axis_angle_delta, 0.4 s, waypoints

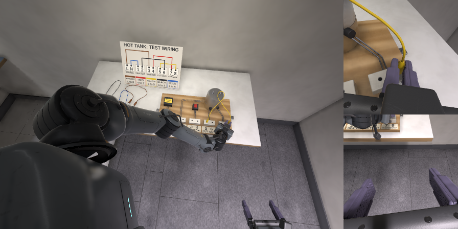R 495 -101 1062, 33 68 -65, 94 -32 14, 94. L 639 304 905, 74 51 -45, 57 -82 1, 11. Base. Head 71 63. Camera 181 60 1770, 15 43 -89, 95 -33 0

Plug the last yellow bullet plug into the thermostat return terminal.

right position: -0.1 0.0 0.0
left position: -0.9 -0.1 -2.1; rotation: -0.11 0.99 -0.09 0.6; gripper: 0.0
base: 0.0 0.0 0.0
head: -0.1 0.0
